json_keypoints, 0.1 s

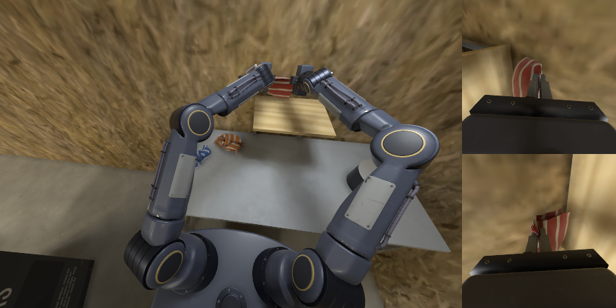R 800 -182 433, 90 12 -42, -43 -1 -90, 5. L 799 -49 435, 90 -12 -42, 42 1 91, 4. Base. Head 8 52. Camera 49 9 790, 61 9 -79, 14 -99 0
{"right": {"points": [692.3, -196.6, 483.4, 805.3, -181.6, 443.8, 794.7, -181.8, 421.3]}, "left": {"points": [690.9, -34.3, 485.3, 803.9, -48.5, 445.5, 793.8, -48.6, 424.0]}, "base": [0.0, 0.0, 0.000], "head": [0.140, 0.907]}

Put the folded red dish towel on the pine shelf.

{"right": {"points": [695.7, -196.9, 482.5, 808.6, -182.2, 442.7, 798.2, -182.4, 420.5]}, "left": {"points": [695.3, -34.0, 484.4, 807.5, -48.0, 442.9, 799.0, -48.2, 424.8]}, "base": [0.0, -0.1, 0.000], "head": [0.138, 0.907]}
